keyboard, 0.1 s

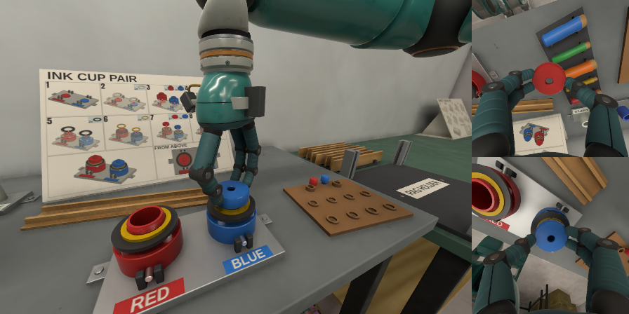R -8 119 204, 1 100 1, 54 -2 84, 44, tips 0 -31 145, 12 30 146, -12 31 146. L -336 88 75, 0 100 -1, -100 0 -8, 45, tips 0 30 145, 12 -32 146, -12 -31 146. Base. Head -23 20. Camera 208, 0 34 94, 100 0 0

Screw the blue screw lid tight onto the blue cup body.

R> e13 x15 L> x14
